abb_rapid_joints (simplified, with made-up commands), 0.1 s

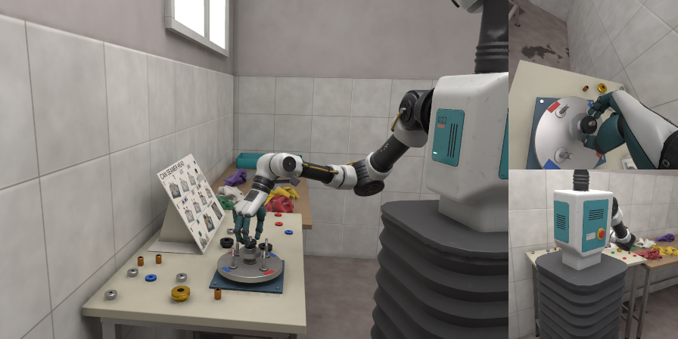R joints -1 47 114 63 -71 -23, 415 -336 964, -1 -1 -100, 76 65 -1, 37, tips 15 21 125, 24 73 126, 6 73 125, -10 40 65, -22 39 58. Torso joints 451. Base. Camera 570 702 1379, -15 -97 -20, -99 15 2
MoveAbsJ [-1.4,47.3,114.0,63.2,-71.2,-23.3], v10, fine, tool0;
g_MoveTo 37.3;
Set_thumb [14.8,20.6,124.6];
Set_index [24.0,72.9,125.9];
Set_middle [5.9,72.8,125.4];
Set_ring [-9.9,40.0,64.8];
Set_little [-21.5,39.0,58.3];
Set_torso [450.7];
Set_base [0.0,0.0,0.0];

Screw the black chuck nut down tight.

MoveAbsJ [8.6,44.1,103.7,76.2,-86.0,-51.6], v600, fine, tool0;
g_MoveTo 28.5;
Set_thumb [14.8,26.0,124.6];
Set_index [23.9,66.7,125.8];
Set_middle [6.0,70.1,125.3];
Set_ring [-9.9,40.1,65.1];
Set_little [-21.2,38.8,59.4];
Set_base [-0.1,-0.1,0.0];
